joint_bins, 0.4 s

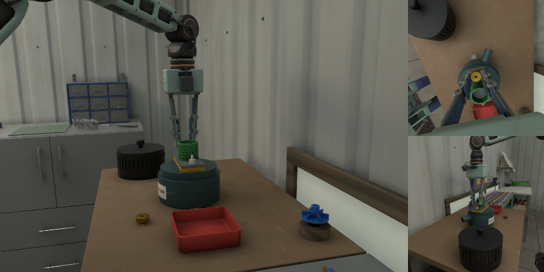R joints -13 37 18 73 -11 72 -61, 559 236 149, 0 0 -100, 100 4 0, 27. Torso joints 278. Camera 409 -653 326, 22 96 -19, 97 -23 -2

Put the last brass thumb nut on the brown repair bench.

136 129 142 126 119 132 65 41 128
